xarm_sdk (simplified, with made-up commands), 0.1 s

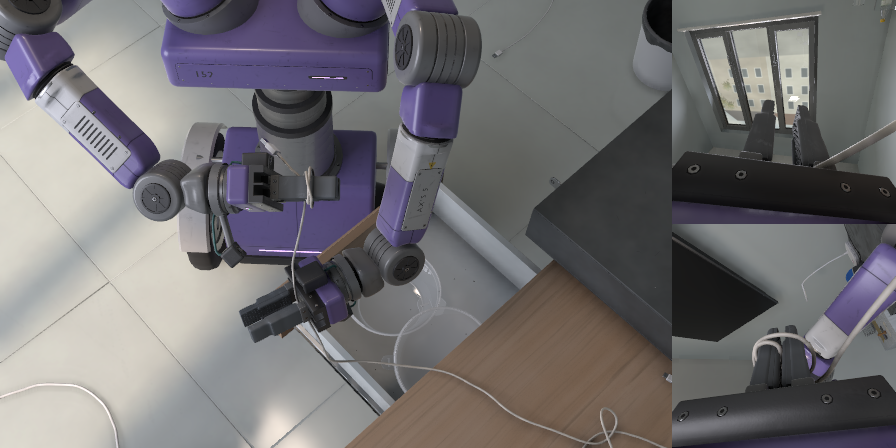R 506 122 431, 5 99 16, -40 16 -90, 6. L 624 19 261, 52 -85 0, 82 50 27, 22. Camera 1111 191 1410, -49 -5 -87, -6 100 -3
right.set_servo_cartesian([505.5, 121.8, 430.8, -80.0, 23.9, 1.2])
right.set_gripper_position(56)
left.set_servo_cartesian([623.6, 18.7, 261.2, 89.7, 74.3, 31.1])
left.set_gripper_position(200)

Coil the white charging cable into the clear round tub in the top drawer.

right.set_servo_cartesian([503.4, 120.9, 434.7, -74.4, 23.1, 6.0])
right.set_gripper_position(201)
left.set_servo_cartesian([623.8, 18.6, 261.1, 89.7, 74.3, 31.0])
